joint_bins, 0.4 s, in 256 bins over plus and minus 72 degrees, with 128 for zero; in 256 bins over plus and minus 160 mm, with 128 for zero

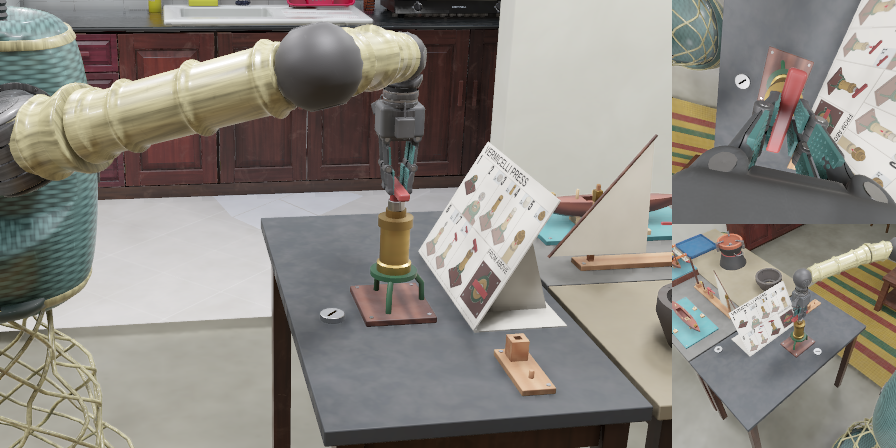R joints 115 41 68 105 107 81 -24, 727 -147 253, 0 0 -100, 99 -13 0, 20. Torso joints 597. Camera 78 -1743 791, 30 89 -34, 95 -31 2

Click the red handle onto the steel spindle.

128 128 128 128 128 128 128 85 128
